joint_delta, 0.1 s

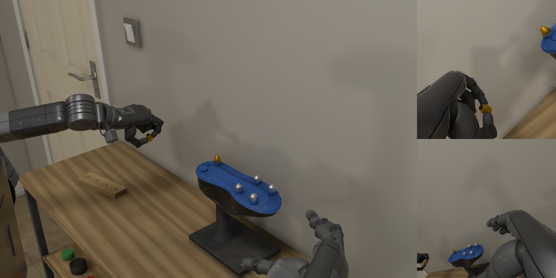R joints 38 38 -15 109 -77 53 -146, 461 -98 357, -21 95 -22, 93 27 25, 96, tips 15 -12 123, 21 106 124, 4 106 125, -13 107 122, -28 104 102. L joints 110 117 -104 126 40 -49 37, 356 569 235, 33 34 -88, -88 -22 -42, 4, tips 17 -33 106, 18 -60 108, 6 -45 63, -10 -43 56, -22 -41 50. Torso joints 300. Base. Camera 246 -622 785, 20 88 -43, 97 -24 -6

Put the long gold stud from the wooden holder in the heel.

R500500500499500500500500 L483408570456694452385496t500494497i501507497m500500500r500501500l500500500 B500500500
